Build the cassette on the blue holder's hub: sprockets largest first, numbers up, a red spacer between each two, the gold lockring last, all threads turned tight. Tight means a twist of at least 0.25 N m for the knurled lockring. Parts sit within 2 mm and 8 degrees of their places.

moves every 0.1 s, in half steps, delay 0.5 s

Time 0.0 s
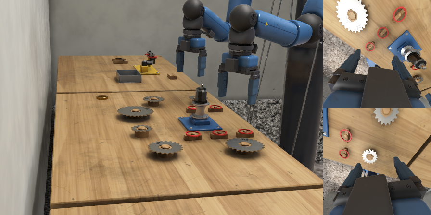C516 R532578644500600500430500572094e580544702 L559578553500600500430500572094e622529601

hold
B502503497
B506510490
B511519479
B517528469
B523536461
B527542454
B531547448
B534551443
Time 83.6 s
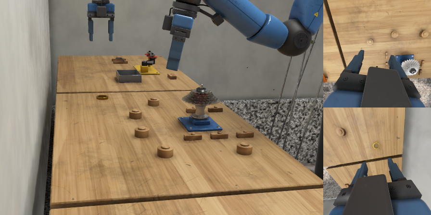C516 R449550649500600500402500478061e529497650 L511549523481598496504504600074e591530538

R500522500e500524498 L500520500e496522500
R502532500e500536500 L500532500e496534500
R500540500e500542500 L500542500e500540500
R500552500e500544500 L500552500e504544500
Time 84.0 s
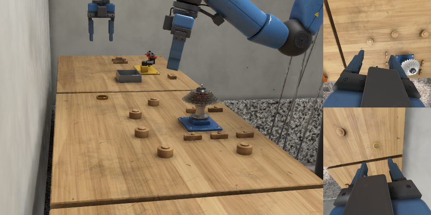C516 R449550648500600500402500478061e529497650 L511549523481598496504504600074e591530538

R500552500e500544498 L500552500e504544500
R500544500e500542498 L502544500e500542500
R500538500e500542500 L502540500e498540500
R502538500e500542500 L502538500e498540500
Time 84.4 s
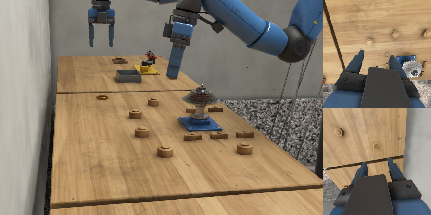C516 R449558648500600500402500478061e529504650 L511557523481598496504504600074e591537538

R502540500e500542500 L500538500e498540500
R500542500e500542500 L500542500e498540500
R500542500e500542500 L500542500e498540500
R500540500e500542500 L500540500e498540500
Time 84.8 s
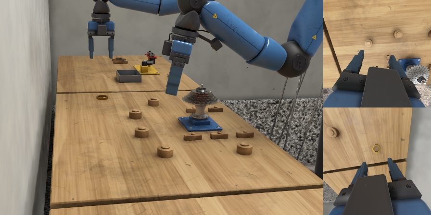C516 R449568648500600500402500478061e529513650 L511568523481598496504504600074e592547538

R500538500e500540500 L500538500e498540500
R500538500e500540500 L502540500e498540500
R500540500e500542500 L502540500e498540500
R500536500e500542500 L502534500e496540500
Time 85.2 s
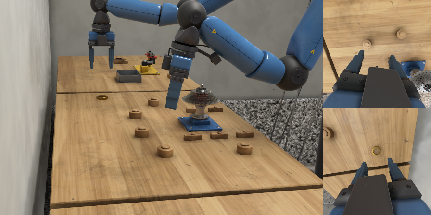C516 R449578648500600500402500478061e529523650 L511577523481598496504504600074e592556538

R500524500e500538500 L500524500e492534499
R500510500 L500512500
hold
hold
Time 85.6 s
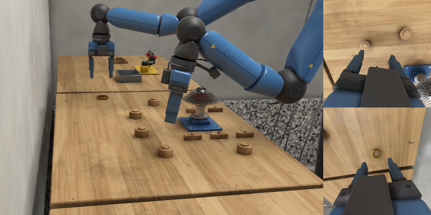C516 R449586648500600500402500478061e529530650 L511585523481598496504504600074e592563538

hold
hold
hold
hold
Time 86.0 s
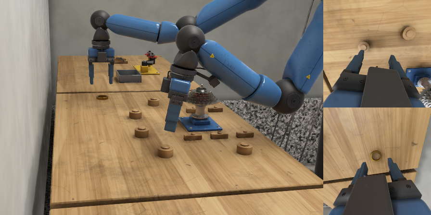C516 R448590648500600500402500478061e528537650 L511589523481598496504504600074e591570538

R502502500
R502508500
R500514500
R500514500
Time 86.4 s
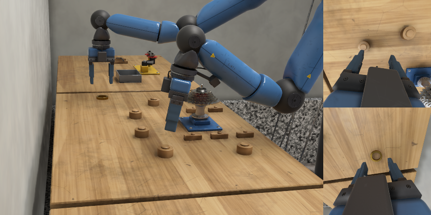C516 R449590648500600500402500478061e528537650 L511589523481598496504504600074e591570538

R500512500
hold
hold
hold
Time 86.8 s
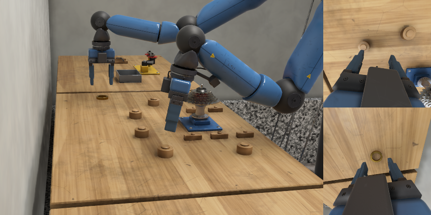C516 R449592648500600500402500478061e529537650 L511589523481598496504504600074e591570538

hold
hold
R502508500
R504520500502500500500
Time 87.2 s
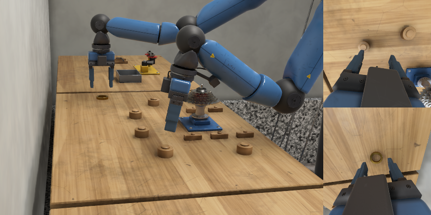C516 R449594648500600500402500478061e529537650 L511590523481598496504504600074e591570538

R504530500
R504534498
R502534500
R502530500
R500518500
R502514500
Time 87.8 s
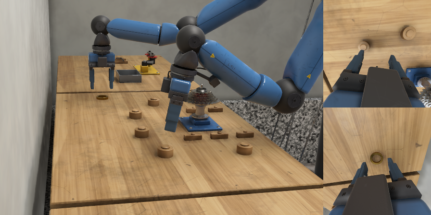C516 R449596648500600500402500478061e529537650 L511590523481598496504504600074e591570538

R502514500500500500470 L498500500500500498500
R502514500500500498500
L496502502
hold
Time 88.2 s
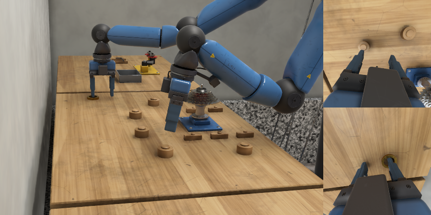C516 R449603648500600500402500478061e529538650 L511590523481598496504504600074e591570538

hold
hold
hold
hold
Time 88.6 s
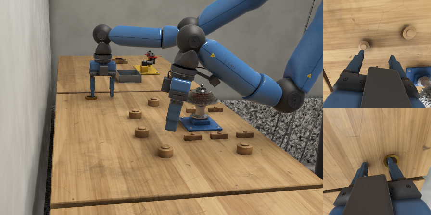C516 R449603648498600500402498478060e530538650 L511589523482598497504504600074e591570538

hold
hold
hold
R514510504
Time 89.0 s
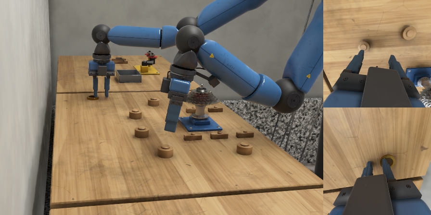C516 R448603648498600500402498478031e529538650 L511590523482598497504504600074e591570538

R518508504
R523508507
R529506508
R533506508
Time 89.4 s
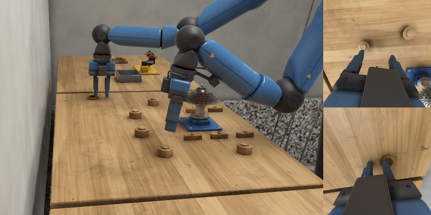C516 R449603648498600500402498478031e529538650 L511590523482598497504504600074e591570538

R533506508
R531506508
R528506505
R524506505
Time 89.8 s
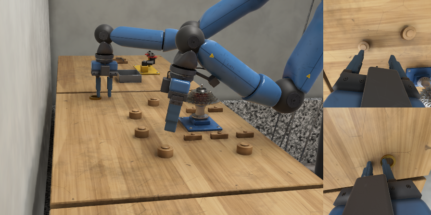C516 R453603649498600500402498478031e534544650 L511590523482598497504504600074e591570538

R518506504
R510500501
R504492500500500496530
R494480499500500498500
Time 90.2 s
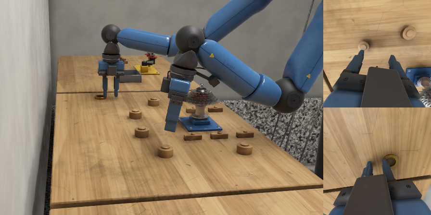C516 R458603650498600500402498478031e539550651 L511590523482598497504504600074e591570538

R486470496
R477468493
R466468494
R468474494
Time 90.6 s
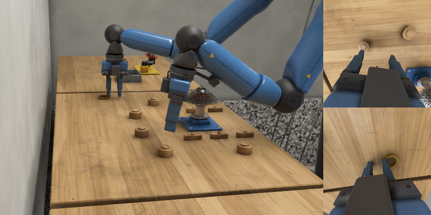C516 R460602651500600500402500478030e540551651 L511590523482598497504504600074e591570538

R476482495
R488490499
hold
hold
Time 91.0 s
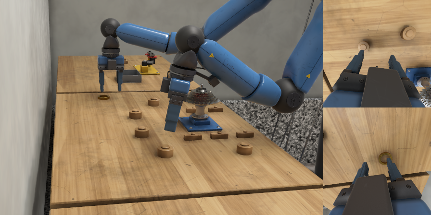C516 R455596650500600500402500478061e535545650 L511589523482598497504504600074e591570538

hold
hold
R498510500
R494520499
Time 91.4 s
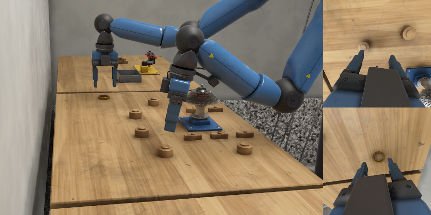C516 R452593649500600500402500478061e532541650 L511590523482598497504504600074e591570538

R494530499
R494536499
R498534500
R500528500
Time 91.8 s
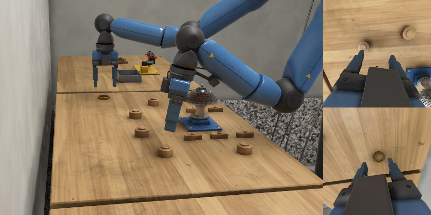C516 R452594649500600500402500478061e532541650 L511590523482598497504504600074e591570538

R500520500
R500512500
hold
hold
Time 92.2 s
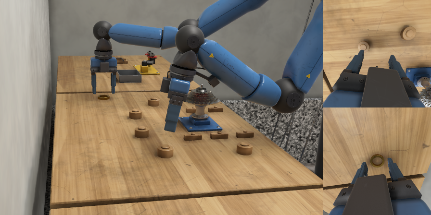C516 R451601649500600500402500478061e531540650 L511590523482598497504504600074e591570538

R500498500500500500470
hold
hold
hold
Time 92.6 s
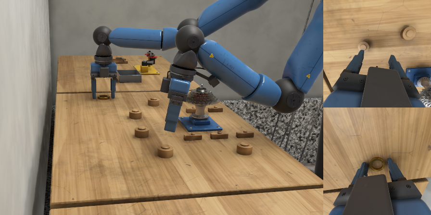C516 R451605649500600500402500478061e530539650 L511590523482598497504504600074e591570538

hold
hold
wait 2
R502498500 L502496500
R502488500e502492500 L502488500e500490500
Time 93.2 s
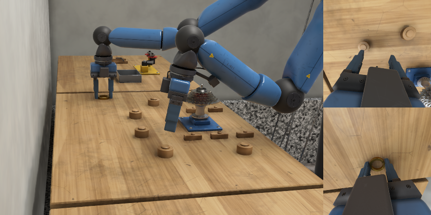C516 R451605649500600500402500478043e530539650 L511590523482598497504504600074e591570538

R500474500e500476500 L500476500e502476500
R500462500e498462500 L500464500e500464500
R502454500e500460500 L502454500e498460500
R500448500e502460500 L502448500e496458500
R500454500e500460500 L500454500e498460500
R502460500e500462500 L500460500e500460500
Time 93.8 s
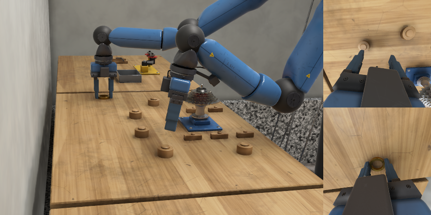C516 R451604649500600500402500478043e531539650 L511588523482598497504504600074e591569538

R502462500e500462500 L500462500e502460500
R500462500e500460500 L500460500e502460500
R500460500e500460500 L500460500e500460500
R500458500e500460500 L500460500e500460500
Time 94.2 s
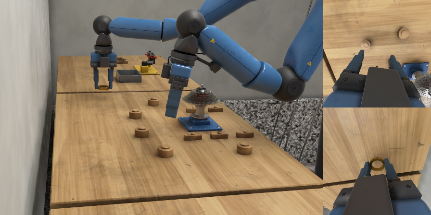C516 R450592649500600500402500478043e530528650 L511577523482598496504504600074e590558538

R502460500e500460500 L502460500e502460500
R502460500e500460500 L502458500e502460500
R500458500e500460500 L500458500e500460500
R500460500e500460500 L500462500e502462500
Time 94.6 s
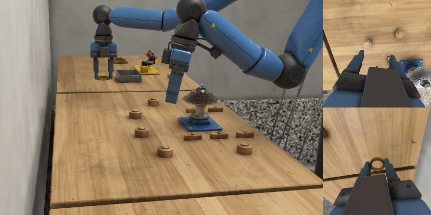C516 R451584649500600500402500478043e531519650 L511568523482598497504504600074e590549538

R500462500e500460500 L500462500e502462500
R500464500e500460500 L500464500e502462500
R500470500e500460500 L500470500e506464501
R502482500e500472500 L502482500e506474501
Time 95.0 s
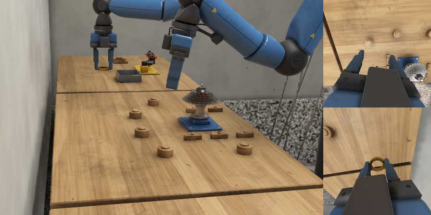C516 R451575649500600500402500478043e531510650 L511559523482598497504504600074e590540538

hold
hold
R498498500
hold
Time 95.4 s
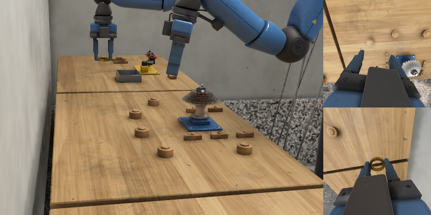C516 R451567649500600500402500478043e530503650 L511552523482598497504504600074e590533538

hold
R513494490
R531492476
R554494456
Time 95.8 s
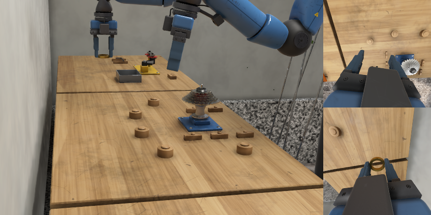C516 R451565649500600500402500478043e531500650 L511550523482598497504504600074e591530538

R574492436
R594496419
R610498407500500500500
R623500396498500502500
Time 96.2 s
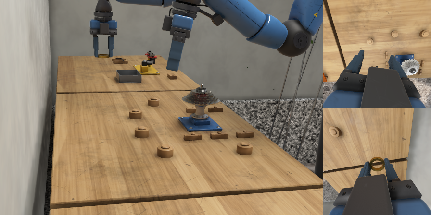C516 R452564647500600500402500478043e534504649 L511550523482598496504504600074e591530538

R630500389498500504500
R634500387495500505500
R635500385495500505500
R632500389496500503500
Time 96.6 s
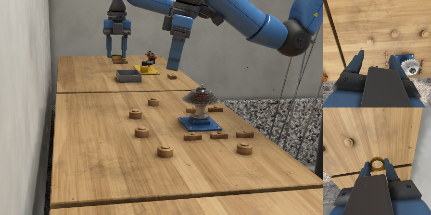C516 R470563632499600501402499478043e551521642 L511550523482598497504504600074e591530538

R626502394494500499500
R612508403
R597516415
R577532433501500494500
